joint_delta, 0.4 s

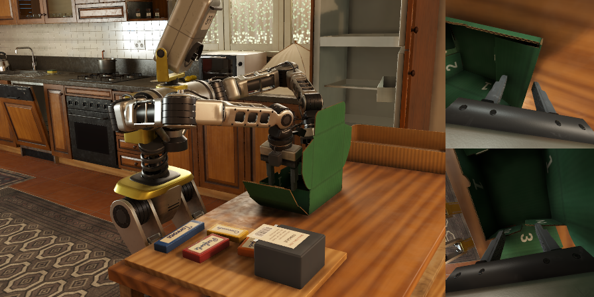R joints 101 21 -104 88 -71 72 -26, 457 -19 941, -5 19 -98, 100 -1 -5, 62. L joints 110 56 -117 109 -83 58 -132, 461 207 934, 21 -24 -95, 7 97 -23, 53. Torso joints 387. Base. Camera 1086 -1204 1405, -56 79 -26, 82 57 -3

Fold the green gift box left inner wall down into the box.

R487494490487496499495502 L520467428591246480725489 T498 B500500500
